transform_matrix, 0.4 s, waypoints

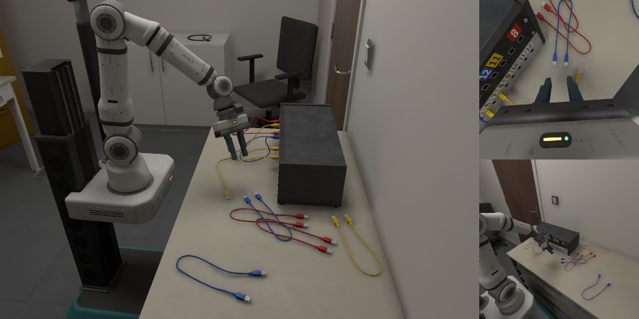R 463 -11 131, 32 -34 -88, -72 -69 0, 30. Base. Camera 629 -1067 745, -13 85 -51, 99 15 -1
matrix: 0.611 -0.723 0.323 0.463 -0.639 -0.691 -0.337 -0.011 0.467 0.000 -0.884 0.131; gripper: 0.030
base: 0.000 0.000 0.000

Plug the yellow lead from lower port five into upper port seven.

matrix: 0.410 -0.886 0.218 0.435 -0.781 -0.464 -0.417 -0.095 0.471 0.001 -0.882 0.102
